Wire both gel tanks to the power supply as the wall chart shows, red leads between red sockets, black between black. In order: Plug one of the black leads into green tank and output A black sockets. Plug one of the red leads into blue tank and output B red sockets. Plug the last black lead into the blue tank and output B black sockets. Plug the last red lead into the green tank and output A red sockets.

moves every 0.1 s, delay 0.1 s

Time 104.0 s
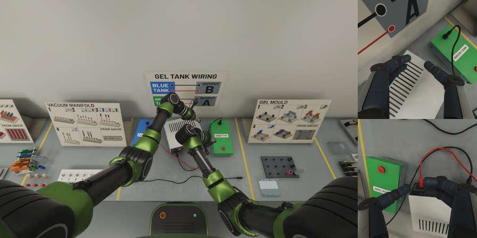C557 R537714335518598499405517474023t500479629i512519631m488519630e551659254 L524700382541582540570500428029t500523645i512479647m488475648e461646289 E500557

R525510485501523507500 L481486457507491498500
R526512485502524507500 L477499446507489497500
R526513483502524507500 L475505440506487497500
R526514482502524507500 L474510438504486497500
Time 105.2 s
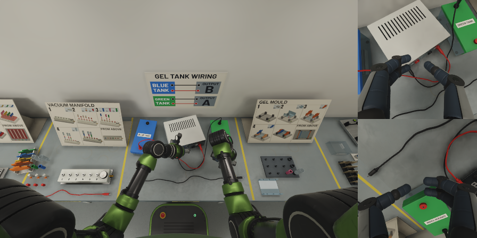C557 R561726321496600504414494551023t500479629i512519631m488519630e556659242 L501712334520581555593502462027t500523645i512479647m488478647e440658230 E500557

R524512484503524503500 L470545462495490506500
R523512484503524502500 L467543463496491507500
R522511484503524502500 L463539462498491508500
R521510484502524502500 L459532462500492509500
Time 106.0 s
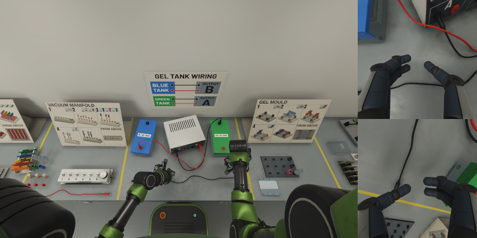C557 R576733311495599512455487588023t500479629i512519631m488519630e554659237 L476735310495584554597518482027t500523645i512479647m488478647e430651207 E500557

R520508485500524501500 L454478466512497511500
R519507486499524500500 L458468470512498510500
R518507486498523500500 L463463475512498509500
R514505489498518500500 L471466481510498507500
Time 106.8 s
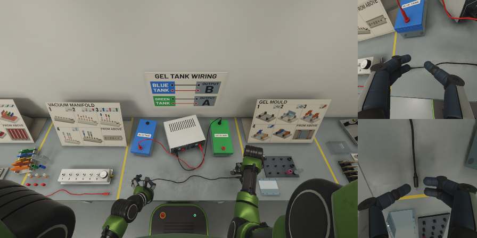C557 R586737305500599512495488599023t500479629i512519631m488519630e553659239 L455719295479569570593537492027t500523645i512479647m488478647e425636185 E500557

R500500500500500500500
hold
hold
hold
hold
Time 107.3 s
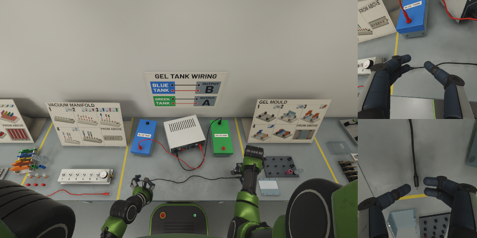C557 R586737304500599512496488599023t500479629i512519631m488519630e553659238 L455719295479568570592537492027t500523645i512479647m488478647e425636185 E500557

L499500500
R499499499
hold
hold
R500500500
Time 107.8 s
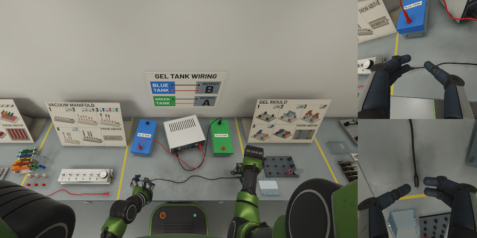C557 R586737304500599512495488599023t500479629i512519631m488519630e553659238 L454719295479568570592537492027t500523645i512479647m488478647e426636184 E500557

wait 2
R500505500497500500500 L500500500
R501510501495500500500
R501518502492500500500
R502522502491500500500
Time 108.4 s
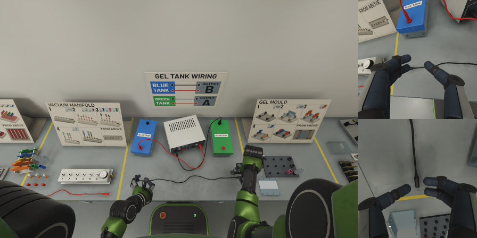C557 R586739305500600508496492600023t500479629i512519631m488519630e555659241 L454719295479568570592537492027t500523645i512479647m488478647e427636185 E500557

R501523502492500500500
R501519501
R500514500
R500508499
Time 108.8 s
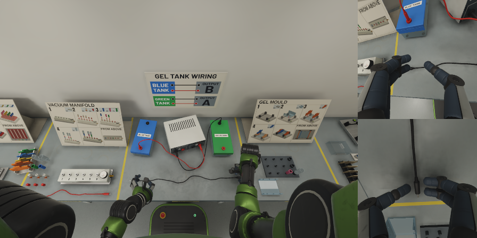C557 R586746305500600500496500600023t500479629i512519631m488519630e557659247 L454719295479568570592537492027t500523645i512479647m488478647e427636184 E500557

hold
R500502499
Rt500500501
hold
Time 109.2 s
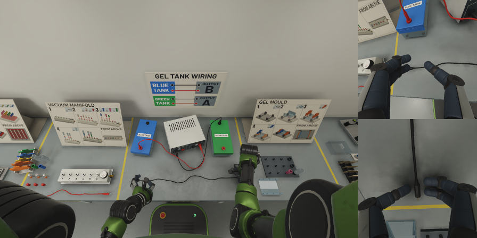C557 R587748305500600500496500600022t500480629i512519631m488519630e557659248 L454719296479568570592537492027t500523645i512479647m488478647e427636185 E500557

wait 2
R499502500t500499502
L500500500
hold
R500503500
Rt500498502
hold
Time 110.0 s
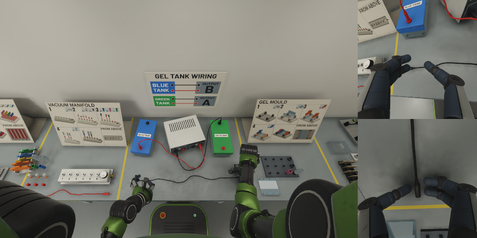C557 R587748305500600500495500600021t500481629i512519631m488519630e557659248 L454719296479568570592537492027t500523645i512479647m488478647e427636185 E500557

hold
Rt500504501i500495500m500495500
hold
Ri500495500m500495500
Rt500504501i500495500m500495500
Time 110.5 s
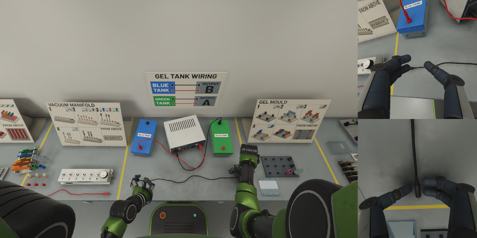C557 R587748305500600500496500600014t500484629i512515631m488516631e558659248 L454719296479568570592537492027t500523645i512479647m488478647e427636185 E500557

Rt500504501i500495500m500495500
Ri500495500m500495500
Rt500498501i500495500m500499500
Rt500500501i500499499m500499499
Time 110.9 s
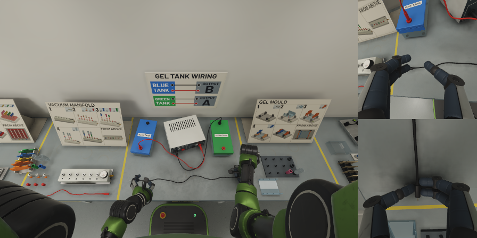C557 R587748305500600500496500600007t500487629i512511631m488512631e558659248 L454719296479568570592537492027t500523645i512479647m488478647e427636185 E500557

R500503500t500502499i500499498m500498498
hold
Rt500503499i500499499
hold
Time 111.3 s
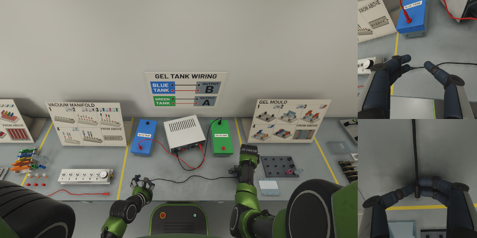C557 R587748305500600500496500600007t500487628i512511630m488511630e557659248 L454719296479568570592537492027t500523645i512479647m488478647e427636185 E500557

hold
R500499500502500500500t500501500i500499500m500499500
R500494500505500500500t500499500i500499500m500499500
R500484500508499500500t500498500i500502500m500502500
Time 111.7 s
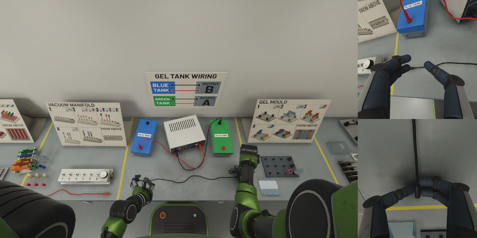C557 R587748305500600501496499600007t500487628i512511630m488512630e557660247 L454719295479568570592537492027t500523645i512479647m488478647e427636184 E500557

R500474499510499500500t500497500i500503500m500503500
R500471498509500500500t500496500i500505500m500504500
R499474498t500496500i500506500m500506500
R499484498t500497501i500505500
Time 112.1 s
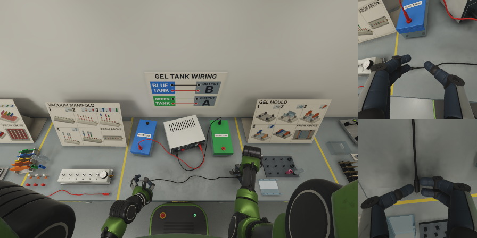C557 R586740305500599511495489599014t500483628i512514630m488515630e554659239 L454719295479568570592537492027t500523645i512479647m488478647e427636184 E500557

Rt500498501i500504500
R500498500t500498501
hold
hold
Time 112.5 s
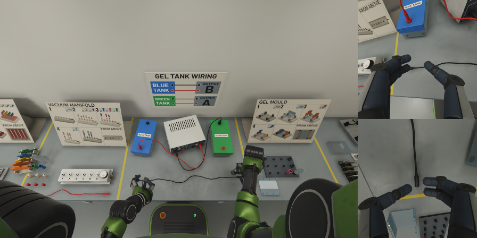C557 R586737305500599512495488599021t500481629i512519630m488519630e553659238 L454719295479568570592537492027t500523645i512479647m488478647e427636184 E500557

hold
R501504501498501500500
R501510502495502500500
R501518503492503500500
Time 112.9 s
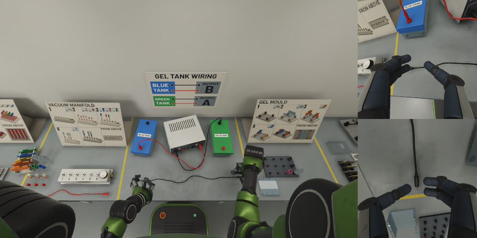C557 R587738305500599510496490599021t500480629i512519630m488519630e554659240 L454719296479568570592537492027t500523645i512479647m488478647e427636185 E500557

R501523502490503500500
R501522502492502500500
R501519501
R500514500
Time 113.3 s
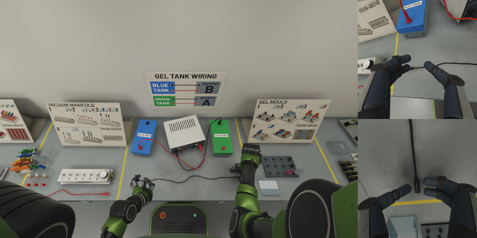C557 R587746305500600501499499600021t500480629i512519630m488519630e557659247 L454719295479568570592537492027t500523645i512479647m488478647e427636184 E500557

R500509499
hold
hold
R500501500t500499501
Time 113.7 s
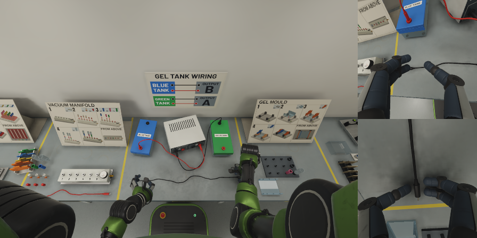C557 R587748305500600500499500600021t500481628i512519630m488519630e558659249 L454719295479568570592537492027t500523645i512479647m488478647e427636185 E500557

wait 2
Rt500503501i500495500m500495500
R500502500
Rt500504501
Rt500504501i500495500m500495500
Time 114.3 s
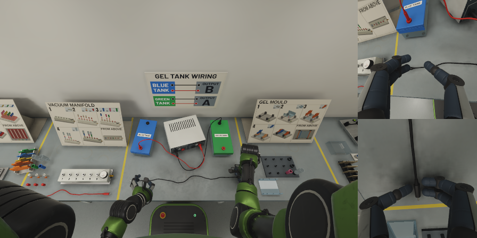C557 R587748305500600500499500600014t500484628i512515630m488515630e558659249 L454719296479568570592537492027t500523645i512479647m488478647e427636185 E500557

Rt500504501i500495500m500495500
Rt500504501i500495500m500495500
Rt500499501i500495500m500501500
Rt500499500i500500499m500499499
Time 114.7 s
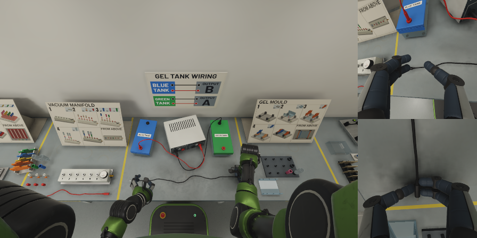C557 R587748305500600500499500600007t500487629i512510631m488511631e558659249 L454719296479568570592537492027t500523645i512479647m488478647e427636185 E500557

Rt500502499i500499498m500497498
hold
hold
hold
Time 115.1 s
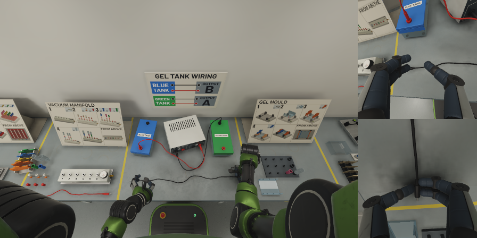C557 R587748305500600500499500600006t500487628i512511630m488511630e558659249 L454719296479568570592537492027t500523645i512479647m488478647e427636185 E500557

R500498501503500500500t500501500i500499500m500499500
R500494501505499500500t500499500i500499500m500499500
R500484500508499500500t500498500i500502500m500502500
R500475499510499500500t500497500i500503500m500503500
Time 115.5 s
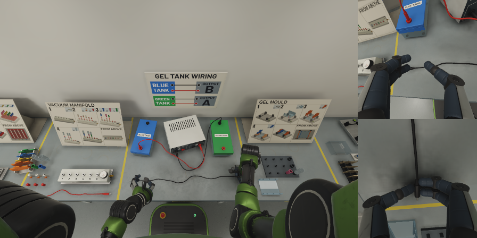C557 R587746305500600505498495600008t500486628i512511630m488511631e556660246 L454719295479568570592537492027t500523645i512479647m488478647e427636184 E500557

R500471498508501500500t500496500i500505500m500505500
R500474497505501501500i500506500m500506500
R500483498t500497501i500505500m500505500
Rt500498501
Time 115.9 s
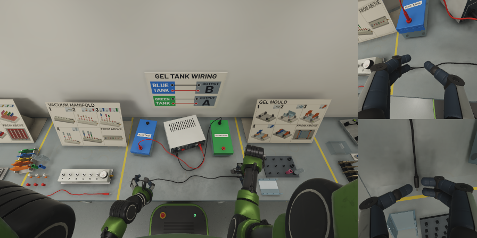C557 R587738306499599512499488599018t500482628i512517630m488517631e554659240 L454719296479568570592537492027t500523645i512479647m488478647e427636185 E500557

Rt500498501
Ri500501501
hold
hold
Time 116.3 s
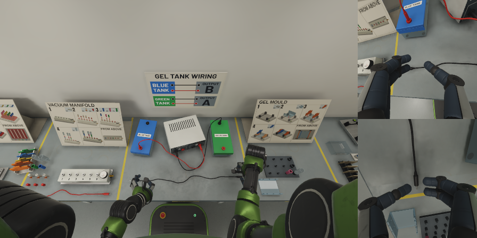C557 R587737305499599512499488599021t500480629i512519631m488519631e554659239 L454719295479568570592537492027t500523645i512479647m488478647e427636184 E500557

R499505500498501499500
R499510501495502499500
R499518502492503499500
R499523503490503500500
R500523502492502500500
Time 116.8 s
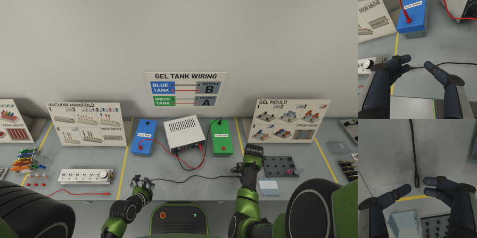C557 R587741306500600506501494600021t500480629i512519631m488519631e556660245 L454719296479568570592537492027t500523645i512479647m488478647e427636185 E500557

R500520501
R500514500
R499509499
hold
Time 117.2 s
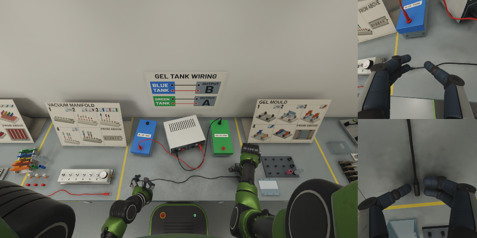C557 R587747306500600500502500600021t500480629i512519631m488519631e558659249 L454719295479568570592537492027t500523645i512479647m488478647e427636184 E500557

hold
Rt500499501
hold
hold
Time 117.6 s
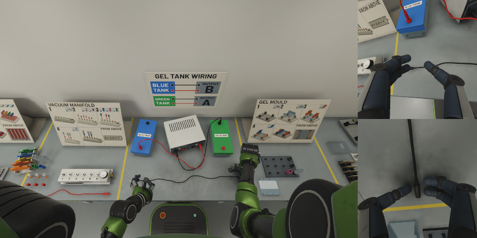C557 R587748306500600500502500600021t500481628i512519631m488519631e558659249 L454719296479568570592537492027t500523645i512479647m488478647e427636185 E500557

Rt500504501i500495500m500495500
R500502500
Ri500494500m500495500
Rt500504501i500494500m500495500
